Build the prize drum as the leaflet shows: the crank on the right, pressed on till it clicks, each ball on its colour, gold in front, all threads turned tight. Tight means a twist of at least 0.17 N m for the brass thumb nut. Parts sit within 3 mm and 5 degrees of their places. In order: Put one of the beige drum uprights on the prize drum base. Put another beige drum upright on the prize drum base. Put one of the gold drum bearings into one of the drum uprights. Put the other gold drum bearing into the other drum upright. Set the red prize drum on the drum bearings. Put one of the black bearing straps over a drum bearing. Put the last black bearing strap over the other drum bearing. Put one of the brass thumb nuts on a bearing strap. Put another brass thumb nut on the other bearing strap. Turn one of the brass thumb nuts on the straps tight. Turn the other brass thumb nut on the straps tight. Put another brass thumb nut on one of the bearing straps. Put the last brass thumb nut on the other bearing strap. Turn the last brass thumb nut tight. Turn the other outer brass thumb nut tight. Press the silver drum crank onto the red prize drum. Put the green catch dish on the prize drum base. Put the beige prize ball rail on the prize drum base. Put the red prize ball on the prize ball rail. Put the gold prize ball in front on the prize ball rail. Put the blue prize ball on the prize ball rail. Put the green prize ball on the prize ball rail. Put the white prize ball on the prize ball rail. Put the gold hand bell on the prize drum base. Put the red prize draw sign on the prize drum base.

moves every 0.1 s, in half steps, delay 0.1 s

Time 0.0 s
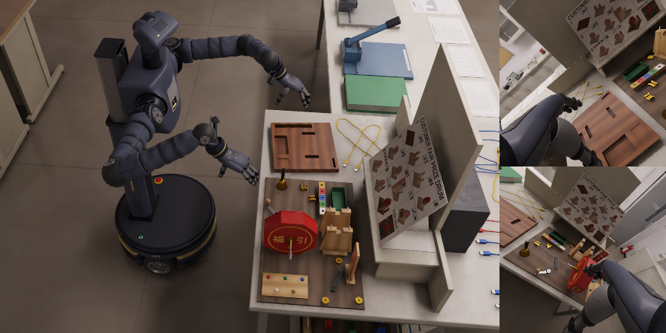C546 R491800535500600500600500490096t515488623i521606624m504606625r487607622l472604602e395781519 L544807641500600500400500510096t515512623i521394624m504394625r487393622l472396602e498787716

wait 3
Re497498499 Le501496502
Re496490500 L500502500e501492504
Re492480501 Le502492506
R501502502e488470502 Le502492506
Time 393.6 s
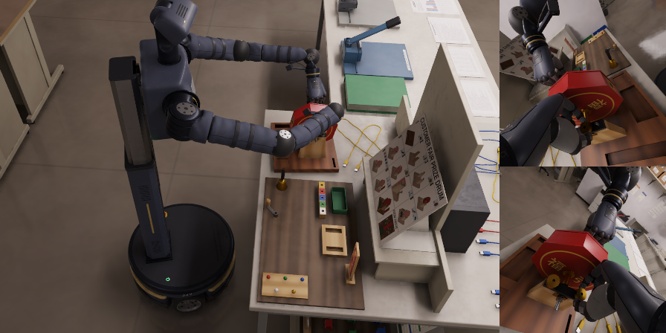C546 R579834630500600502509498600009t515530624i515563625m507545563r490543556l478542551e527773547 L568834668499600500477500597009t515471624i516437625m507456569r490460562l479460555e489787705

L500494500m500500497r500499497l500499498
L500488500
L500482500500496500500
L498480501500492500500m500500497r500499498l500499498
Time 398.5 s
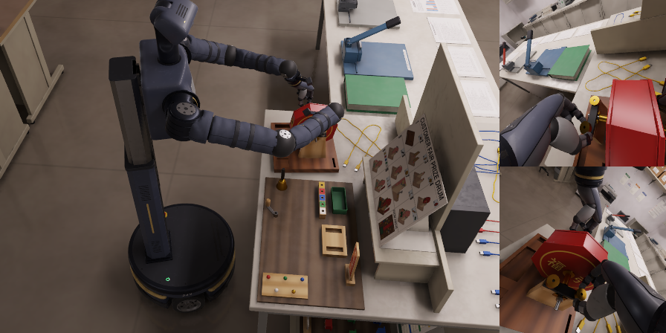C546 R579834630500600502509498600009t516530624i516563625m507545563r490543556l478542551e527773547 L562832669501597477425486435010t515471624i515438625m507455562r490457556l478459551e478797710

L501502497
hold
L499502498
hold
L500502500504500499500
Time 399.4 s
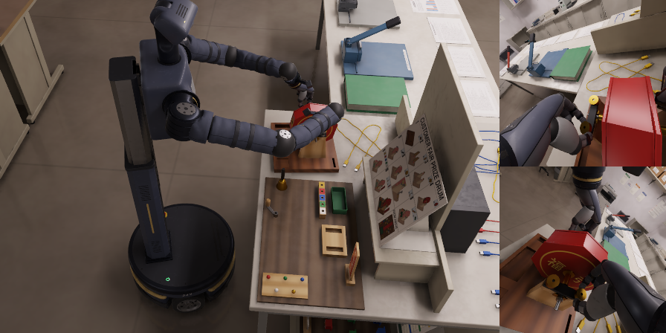C546 R579834630500600502509498600009t516530624i516563625m507545563r490543556l478542551e527773547 L562833668501599483425490434010t515471624i515438625m507455562r490457556l478459551e480797709

hold
L500500500
hold
hold
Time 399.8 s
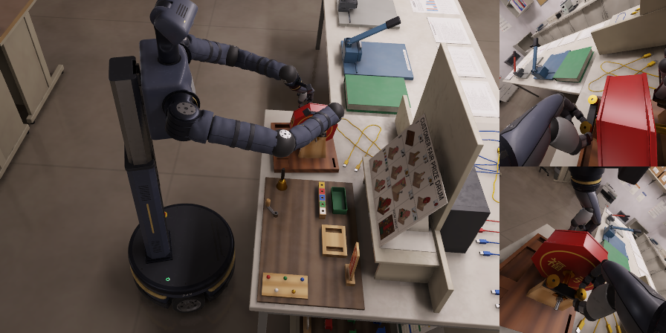C546 R579834630500600502509498600009t516530624i516563625m507545563r490543556l478542551e527773548 L562833668501599488425493434010t515471624i515438625m507455562r490457556l478459551e481796708

L500498500
hold
L500496500
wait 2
L499498498508500499500
L499500496515500499500
L499502496515500499500
L500502496511500500500
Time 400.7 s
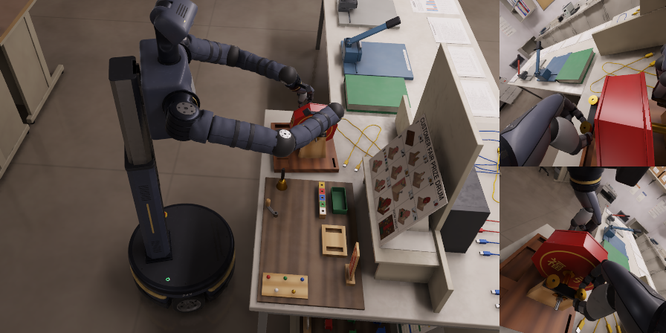C546 R579834630500600502509498600009t516530624i516563625m507545563r490543556l478542551e527773547 L562833668502600493425497434010t515471624i515438625m507455562r490457556l478459551e482795707

L499502498
hold
hold
hold
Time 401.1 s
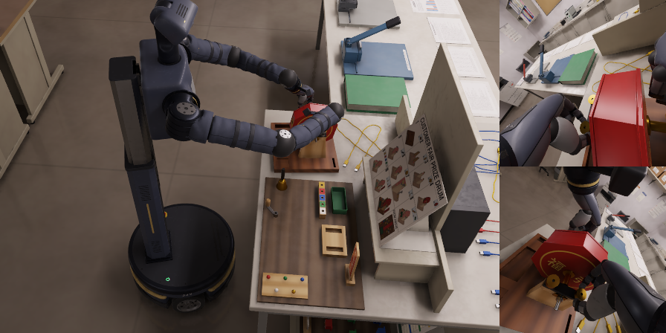C546 R579834630500600502509498600009t516530624i516563625m507545563r490543556l478542551e527773548 L562834668502600498425500434010t515471624i515438625m507455562r490457556l478459551e483795706

hold
hold
L500502500
L500504500
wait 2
R500502500498528501500t502513497i501489497 L500502500500528500500t501486497i502512497
R500502500498556501500t502514496e505468466 L500502500501556502500t500486496
R500500500500564500500i501488496 L500502500501564502500i502513496
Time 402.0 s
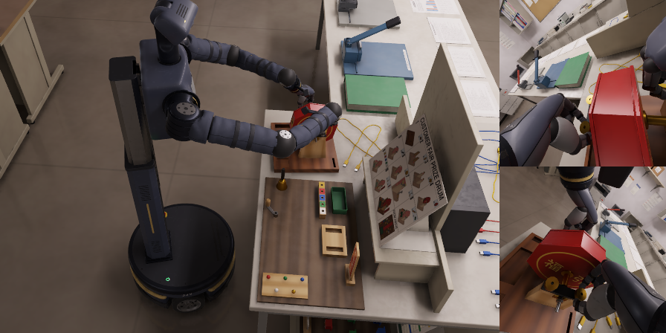C546 R579834630500600501524499597009t516530624i515563625m507545563r490543556l478542551e527772546 L562834667501600498416500445009t515470624i515437625m507455562r490457556l478459551e482795708

R502500499500564500500t502513496 L501502502500564500500
R503502501500562500500e502486495 L501502502500562500500t501487496e476478539
R501502502500562500500e495526498 L500502500500564500500
R500500500498574501500e493544511 L500502500500576500500
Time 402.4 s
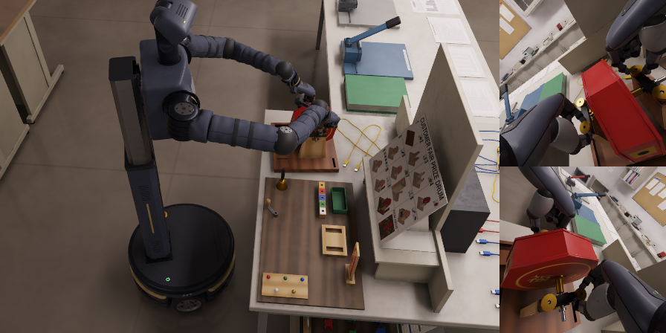C546 R579834631500600501570499572009t516530624i515563625m507545563r490543556l478542551e528768542 L562834667500600499400499496009t515470624i515437625m507455562r490457556l478459551e475790718

R502500499498588501500 L502502499502586499500
R502500499500590500500 L500502500500588500500
R500500500500586500500 L501502502498584501500e508478505
R502500499498582501500 L500500500497582499500
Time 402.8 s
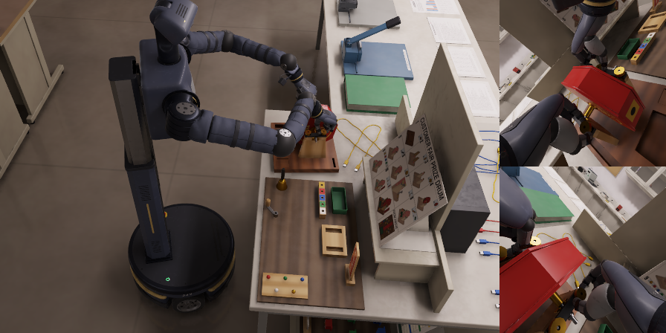C546 R579834630500600501597500522009t516530624i515563625m507545563r490543556l478542551e527772547 L562834667499600500414499550009t515470624i515437625m507455562r490457556l478459551e474786722

R500500500498582501500e496504576 L500500500497582499500
R500500500500586500500 L500500500498586501500
R500500500498590501500e485500593 L500500500500590500500
R497500499498574501500 L499500498499576498500
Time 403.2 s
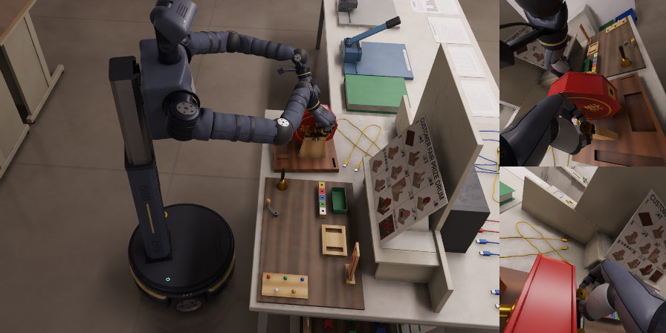C546 R579834630500600501591500459009t516530624i515563625m507545563r490543556l478542551e526774563 L562834667499600500461499592009t516470624i515437625m507455562r490457556l478459551e480784717

R497498499498538501500 L499498498499538498500
L499498498500510500500
R497498499500500500500
R498500501t500513497
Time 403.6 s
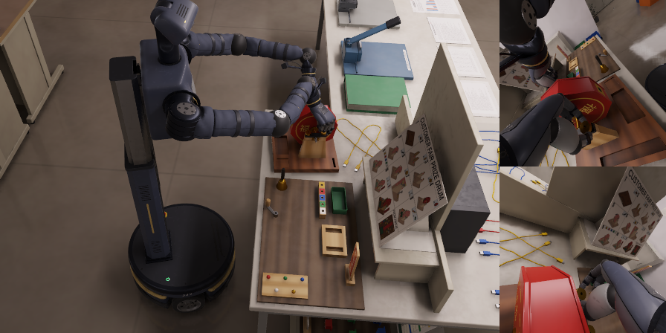C546 R579834630500600500578500437009t516530624i515563625m507545563r490543556l478542551e524774573 L562834667500600500486500599009t516470624i515437625m507455562r490457556l478459551e487783711

R498500501 L500500500
Rt500512497i502488497 Lt499487496
Rt500506499i501494499 Lt499494499i501506499
Rt500499500i500499500 Lt500501500i500499500
R500500500500476500500t500498500i500501500 L500500500500476500500t500502500i500499500
R500500500500436500500t500497499i500502499e517490432 L501502502500438500500t500503500i500497500
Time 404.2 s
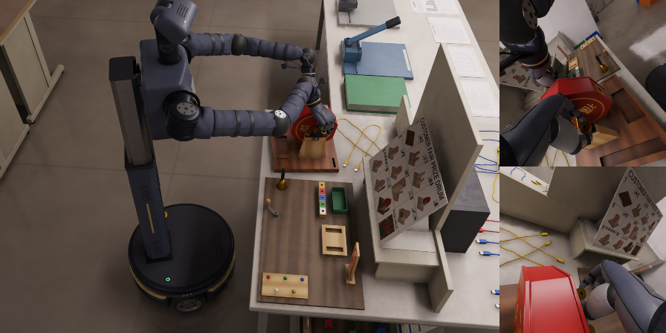C546 R579833630500600500578500437009t516530625i515565626m507545563r490543556l478542551e524774573 L562834667500600500485500599010t515471624i515436626m507455562r490457556l478459551e487783711

R500500500500414500500t500497499i500503499 L498500501500414500500t500503500i500496500
R499498498500412500500i500502500 L497498499502412499500
R499498498502414499500e507488421 L499500498500416500500t500501500i500498500m500500501e465510526
R500500500503414501500t499498500m500499505r500498504l501498502 L501500497500414500500m500501505r500501502l501502503e470544500
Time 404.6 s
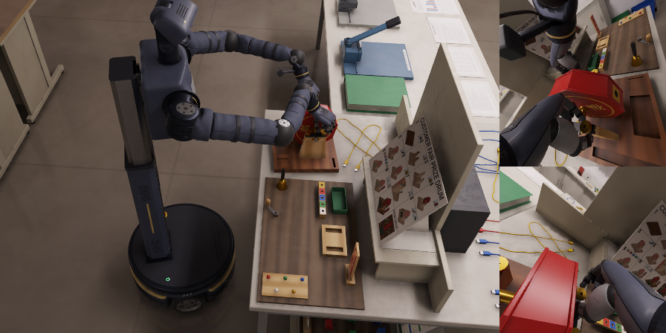C546 R579834630500600499599500489014t516527624i515567625m507545563r490543556l478542551e527773557 L562834668499600501435499576016t516474624i515432626m507455562r490457556l478459551e477784720

R501500502501410502500t499499501i500501500m500498507r500499503l501497503 L502500499500410500500m500501506r500502506l501502505e476576475
R501500502502410499500m500498507r500498507l500498505e501480451 L501500502500408500500t500501500m499500506r500502504l500501504e489568464
R502496499502420499500m500498504r500500504 L501500502500418500500m499499504r500502506l500500502
R502496499502430499500m500500502r500500503l500500503 L500500500502430499500m499499503r500501505l500500502
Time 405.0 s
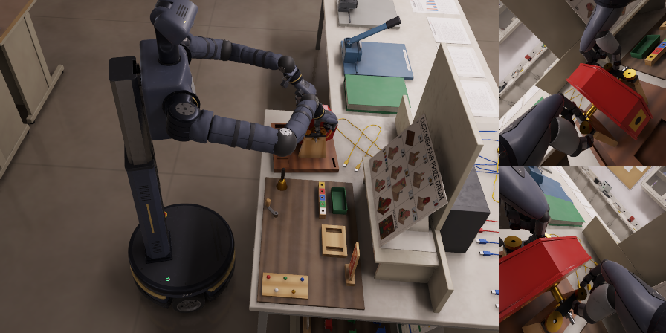C546 R579834631500600499585501553016t516525624i515569625m507542569r490541560l479539554e528769544 L562834667499600499402499519016t515475624i515431626m507456568r490459560l479461555e473796717

R501498502503434501500m500500502r500500502 L500502500503434501500m500500502
R502500499503436501500r500500502l501500502 L500502500501434502500m500500502
R502500499500436500500m500501502r500500502 L498502501501434502500m500500502r500500501l500500502
R500500500500434500500r500500502l500500502 L498502501503434501500m500500502e533504456
